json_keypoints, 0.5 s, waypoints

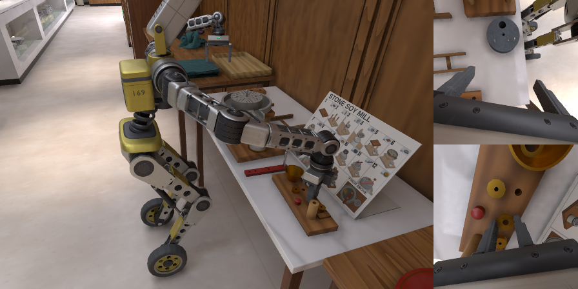R 423 -576 45, 0 0 -100, 87 50 0, 31. L 379 293 263, -13 -37 -92, -94 33 0, 110. Base. Camera -108 -1144 697, 27 80 -54, 95 -31 1
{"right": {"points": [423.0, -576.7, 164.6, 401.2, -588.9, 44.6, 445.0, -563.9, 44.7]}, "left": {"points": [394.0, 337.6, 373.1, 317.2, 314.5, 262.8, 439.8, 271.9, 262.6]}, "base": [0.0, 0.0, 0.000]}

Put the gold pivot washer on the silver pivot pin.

{"right": {"points": [415.3, -464.9, 245.6, 408.6, -472.1, 125.6, 421.9, -457.1, 125.7]}, "left": {"points": [393.7, 337.7, 373.2, 316.9, 314.6, 262.9, 439.7, 272.0, 262.8]}, "base": [-0.1, 0.0, 0.000]}
